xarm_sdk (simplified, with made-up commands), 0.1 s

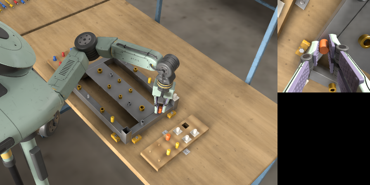R 651 -244 69, 0 0 -100, -48 87 0, 16. Base. Camera -139 -736 1146, 54 42 -73, 67 -74 6
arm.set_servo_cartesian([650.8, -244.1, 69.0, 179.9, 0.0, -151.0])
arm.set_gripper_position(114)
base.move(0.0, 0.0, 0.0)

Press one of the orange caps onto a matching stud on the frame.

arm.set_servo_cartesian([650.8, -244.1, 58.0, 180.0, 0.0, -151.0])
arm.set_gripper_position(0)
